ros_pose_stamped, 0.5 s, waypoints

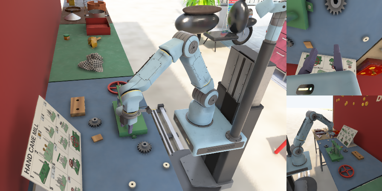R 537 207 950, 2 1 -100, -44 90 0, 46. Base. Camera 689 934 1650, -23 -79 -57, -97 24 5
pose: {position: {x: 0.5367, y: 0.2066, z: 0.9504}, orientation: {x: -0.228, y: 0.974, z: 0.002, w: 0.008}}
gripper: {position: 0.0456}
base: {forward: 0.0000, left: 0.0000, turn_left: 0.000}

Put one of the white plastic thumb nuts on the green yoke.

pose: {position: {x: 0.5559, y: 0.3351, z: 0.8859}, orientation: {x: 0.057, y: 0.998, z: 0.001, w: 0.005}}
base: {forward: 0.0001, left: 0.0002, turn_left: 0.000}
